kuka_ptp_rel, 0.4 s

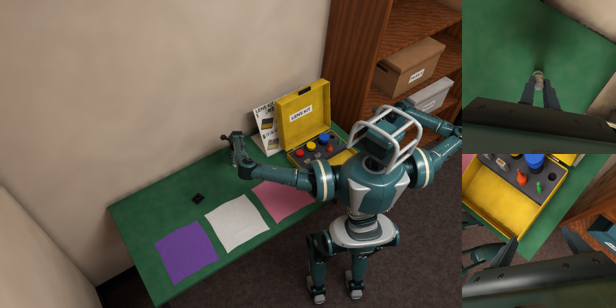R joints 80 62 -79 112 97 -70 -27, 445 -194 176, 12 42 -90, 96 -27 0, 90. L joints 92 72 -111 73 89 -64 40, 481 560 72, 15 12 -98, 60 -80 0, 17. Torso joints 435. Base. Camera -903 611 1764, 64 -2 -77, -11 -99 -7

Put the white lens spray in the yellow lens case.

L: PTP_REL {A1 1.23, A2 0.70, A3 0.69, A4 0.92, A5 -0.50, A6 -1.80, A7 0.10}
L: GRIP(12.3)
